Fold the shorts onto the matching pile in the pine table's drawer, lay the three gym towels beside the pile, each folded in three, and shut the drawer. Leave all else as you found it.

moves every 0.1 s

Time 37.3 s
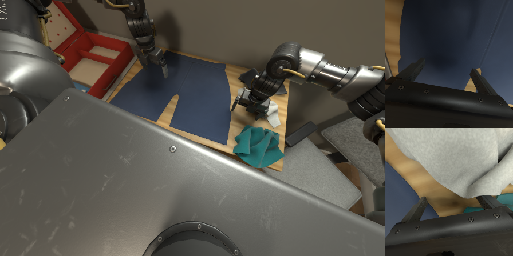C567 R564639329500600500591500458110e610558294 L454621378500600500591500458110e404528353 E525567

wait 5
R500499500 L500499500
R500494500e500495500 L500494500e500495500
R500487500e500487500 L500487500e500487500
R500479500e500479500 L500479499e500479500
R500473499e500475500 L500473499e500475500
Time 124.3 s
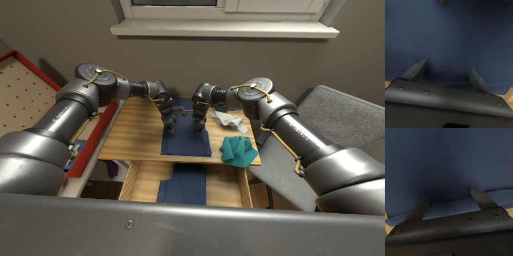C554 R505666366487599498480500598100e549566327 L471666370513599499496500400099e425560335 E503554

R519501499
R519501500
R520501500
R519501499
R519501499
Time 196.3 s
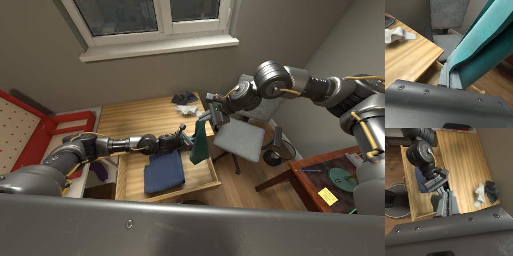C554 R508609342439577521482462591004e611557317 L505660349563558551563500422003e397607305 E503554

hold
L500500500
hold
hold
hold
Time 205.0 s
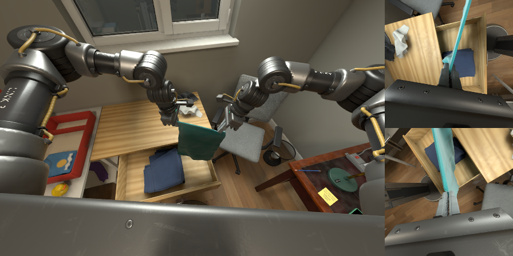C554 R531621335463593494514511598004e613550317 L482622344515598512483515402003e414537333 E503554

hold
hold
hold
hold
hold
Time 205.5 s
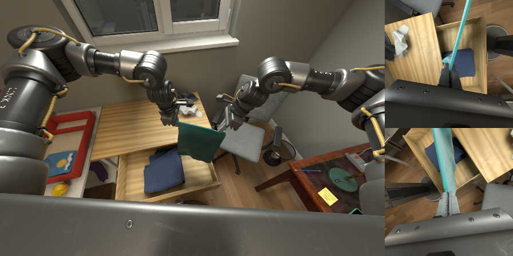C554 R531621335463593494514511598004e613550317 L482622344515598512483515402003e414537333 E503554

hold
hold
hold
hold
hold
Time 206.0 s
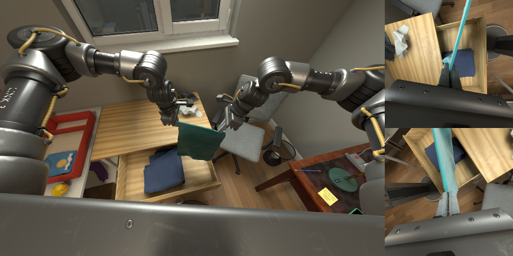C554 R531621335463593494514511598004e613550317 L482622344515598512483515402003e414537333 E503554

hold
hold
hold
hold
hold
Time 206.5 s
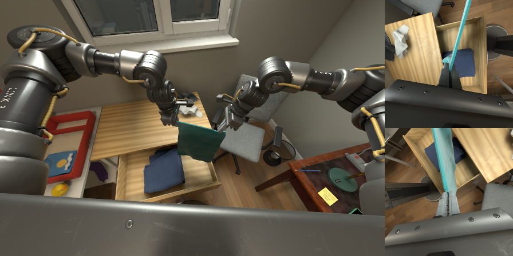C554 R531621335463593494514511598004e613550317 L482622344515598512483515402003e414537333 E503554

hold
hold
hold
hold
R502500499499501498500
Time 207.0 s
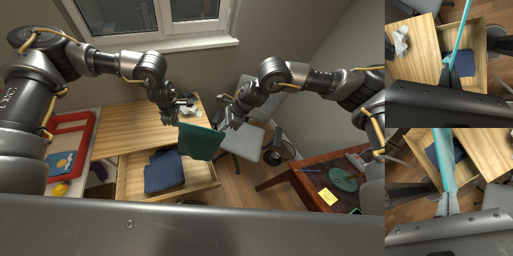C554 R531621335463593494514511598004e613550317 L482622344515598512483515402003e414537333 E503554

R502501497499503498500 L500500503501503500500
R502501494498505499500 L501500507502506500500
R501501491497509500500 L503501511504510500500
R500502488497512499500 L505501513505513500500
R500503487496513499500 L507502514505514499500
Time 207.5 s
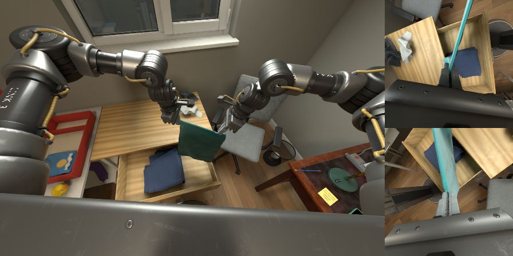C554 R530622331463593496526515595004e614551316 L483622348516598514471518406003e415537333 E503554

R500503487496514499500 L508502514505515499500
R499503487496514500500 L508502514505515499500
R499503487496514500500 L509502513505515500500
R499503488496514500500 L510503512505515500500
R500503489495513499500 L511503511505515500500
